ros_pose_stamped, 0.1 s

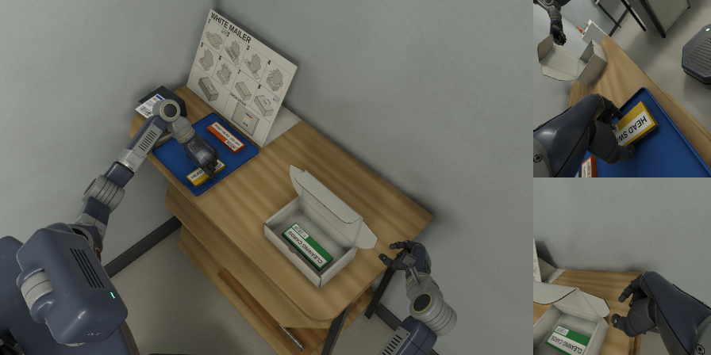R 660 -246 1027, 1 74 -67, 100 -2 0, 13, tips 15 27 124, 16 67 125, 7 43 74, -10 41 66, -21 39 59. L 555 363 869, 21 0 -98, 0 100 0, 32, tips 14 -14 125, 15 -78 125, 6 -44 74, -10 -40 66, -21 -39 60. Base. Camera 94 -414 2019, 41 43 -80, 73 -68 0
right_pose: {position: {x: 0.6602, y: -0.2461, z: 1.0267}, orientation: {x: -0.651, y: -0.641, z: -0.290, w: 0.285}}
right_gripper: {position: 0.0127}
right_thumb: {thumb_x: 0.0149, thumb_y: 0.0273, thumb_z: 0.1243}
right_index: {index_x: 0.0156, index_y: 0.0666, index_z: 0.1253}
right_middle: {middle_x: 0.0066, middle_y: 0.0434, middle_z: 0.0739}
right_ring: {ring_x: -0.0098, ring_y: 0.0407, ring_z: 0.0657}
right_little: {little_x: -0.0214, little_y: 0.0388, little_z: 0.0595}
left_pose: {position: {x: 0.5547, y: 0.3635, z: 0.8689}, orientation: {x: 0.001, y: 0.994, z: -0.001, w: 0.105}}
left_gripper: {position: 0.0320}
left_thumb: {thumb_x: 0.0142, thumb_y: -0.0136, thumb_z: 0.1246}
left_index: {index_x: 0.0148, index_y: -0.0776, index_z: 0.1254}
left_middle: {middle_x: 0.0063, middle_y: -0.0436, middle_z: 0.0743}
left_ring: {ring_x: -0.0100, ring_y: -0.0401, ring_z: 0.0663}
left_little: {little_x: -0.0208, little_y: -0.0392, little_z: 0.0595}
base: {forward: 0.0000, left: 0.0000, turn_left: 0.000}

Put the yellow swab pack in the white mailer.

right_pose: {position: {x: 0.6603, y: -0.2459, z: 1.0267}, orientation: {x: -0.652, y: -0.641, z: -0.290, w: 0.284}}
right_gripper: {position: 0.0126}
right_thumb: {thumb_x: 0.0150, thumb_y: 0.0277, thumb_z: 0.1242}
right_index: {index_x: 0.0155, index_y: 0.0668, index_z: 0.1253}
right_middle: {middle_x: 0.0066, middle_y: 0.0434, middle_z: 0.0738}
right_ring: {ring_x: -0.0097, ring_y: 0.0406, ring_z: 0.0654}
right_little: {little_x: -0.0212, little_y: 0.0388, little_z: 0.0596}
left_pose: {position: {x: 0.5548, y: 0.3637, z: 0.8676}, orientation: {x: 0.001, y: 0.995, z: -0.001, w: 0.105}}
left_gripper: {position: 0.0152}
left_thumb: {thumb_x: 0.0153, thumb_y: -0.0228, thumb_z: 0.1237}
left_index: {index_x: 0.0160, index_y: -0.0658, index_z: 0.1239}
left_middle: {middle_x: 0.0063, middle_y: -0.0436, middle_z: 0.0718}
left_ring: {ring_x: -0.0100, ring_y: -0.0401, ring_z: 0.0638}
left_little: {little_x: -0.0208, little_y: -0.0392, little_z: 0.0575}
base: {forward: -0.0001, left: -0.0001, turn_left: 0.000}
